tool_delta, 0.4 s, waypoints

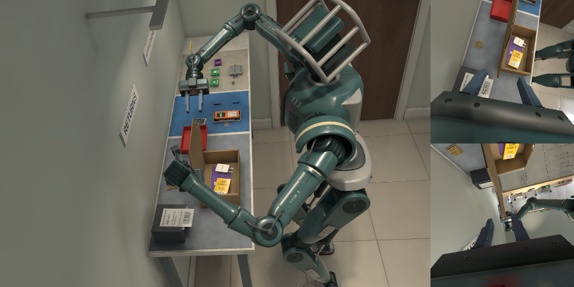R -215 1005 1213, -3 34 -94, 100 -1 -4, 38. L -223 1050 901, 2 83 56, 100 0 -4, 68. Base. Camera 1285, -9 70 71, 99 13 0

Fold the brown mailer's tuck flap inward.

R500500500 L496496501500496501500 B500500500
